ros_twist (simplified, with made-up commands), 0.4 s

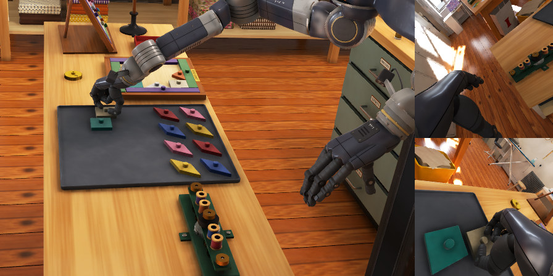R 650 -408 12, 4 -5 -100, 65 -76 6, 10, tips 17 29 106, 17 65 108, 6 44 74, -10 40 66, -21 39 59. L 335 348 251, 0 0 -100, -100 0 0, 96, tips 15 12 123, 21 -106 124, 4 -106 125, -13 -107 122, -28 -104 102. Base. Camera 812 1149 827, -25 -84 -49, -97 23 10

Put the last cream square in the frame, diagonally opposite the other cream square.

right_twist: {linear: {x: -0.001, y: 0.000, z: 0.001}, angular: {x: 0.00, y: 0.00, z: 0.00}}
right_gripper: {position: 0.003}
right_thumb: {thumb_x: 0.000, thumb_y: -0.001, thumb_z: -0.003}
right_index: {index_x: 0.003, index_y: -0.009, index_z: -0.001}
right_middle: {middle_x: 0.000, middle_y: 0.000, middle_z: 0.000}
right_ring: {ring_x: 0.000, ring_y: 0.000, ring_z: 0.000}
right_little: {little_x: 0.000, little_y: 0.000, little_z: 0.000}
left_twist: {linear: {x: 0.000, y: 0.000, z: 0.000}, angular: {x: 0.00, y: 0.00, z: 0.00}}
left_gripper: {position: 0.096}
left_thumb: {thumb_x: 0.000, thumb_y: 0.000, thumb_z: 0.000}
left_index: {index_x: 0.000, index_y: 0.000, index_z: 0.000}
left_middle: {middle_x: 0.000, middle_y: 0.000, middle_z: 0.000}
left_ring: {ring_x: 0.000, ring_y: 0.000, ring_z: 0.000}
left_little: {little_x: 0.000, little_y: 0.000, little_z: 0.000}
cmd_vel: {linear: {x: 0.000, y: 0.000}, angular: {z: 0.000}}
